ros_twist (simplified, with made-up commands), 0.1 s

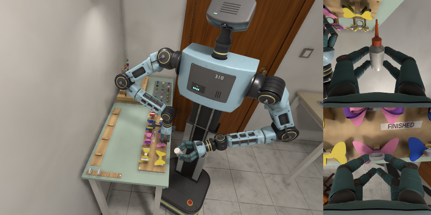R 137 -166 72, 1 1 -100, -93 -38 -1, 30, tips 18 -24 131, 19 23 131, -19 4 131, -19 -8 131. L 254 -20 169, 59 -75 -31, 78 62 0, 27, tips 19 21 131, 19 -22 131, -19 -22 131, -19 21 131. Base. Camera 818 118 963, -68 -33 -65, -49 87 7

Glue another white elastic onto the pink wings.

right_twist: {linear: {x: 0.000, y: 0.000, z: 0.000}, angular: {x: 0.00, y: 0.00, z: 0.00}}
right_gripper: {position: 0.015}
right_thumb: {thumb_x: 0.000, thumb_y: 0.000, thumb_z: 0.000}
right_index: {index_x: 0.000, index_y: 0.000, index_z: 0.000}
right_middle: {middle_x: 0.000, middle_y: 0.000, middle_z: 0.000}
right_ring: {ring_x: 0.000, ring_y: 0.000, ring_z: 0.000}
left_twist: {linear: {x: 0.003, y: -0.002, z: -0.002}, angular: {x: 0.00, y: 0.00, z: 0.00}}
left_gripper: {position: 0.012}
left_thumb: {thumb_x: 0.000, thumb_y: 0.000, thumb_z: 0.000}
left_index: {index_x: 0.000, index_y: 0.000, index_z: 0.000}
left_middle: {middle_x: 0.000, middle_y: 0.000, middle_z: 0.000}
left_ring: {ring_x: 0.000, ring_y: 0.000, ring_z: 0.000}
cmd_vel: {linear: {x: 0.000, y: 0.000}, angular: {z: 0.00}}
